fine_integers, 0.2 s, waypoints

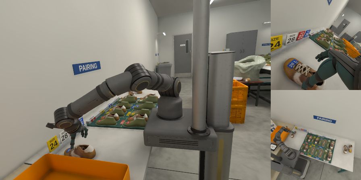R 492 233 84, 24 -1 -97, 1 -100 1, 77, tips 13 -5 105, 17 84 105, 3 84 106. Base. Camera 36 726 464, 27 -93 -24, -96 -25 -9
49217,23252,8362,31121,180,3765,7714,1308,-543,10476,1745,8430,10511,305,8433,10567,0,0,0

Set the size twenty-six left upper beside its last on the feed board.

49221,23348,7966,31150,203,3782,7696,1315,-538,10478,1740,8436,10507,300,8434,10567,-19,-11,0
